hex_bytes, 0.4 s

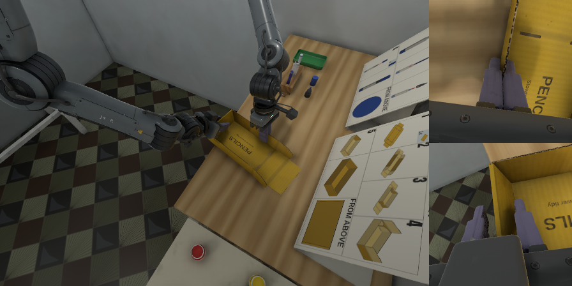R 4 612 480, 52 64 57, 72 3 -69, 36. L 158 617 416, 15 97 -19, -69 -4 -72, 5. Base. Camera 1445, -3 84 54, 100 4 0

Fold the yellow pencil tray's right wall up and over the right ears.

8347FA82E86487087CC3F800800800800800800FFF800800800
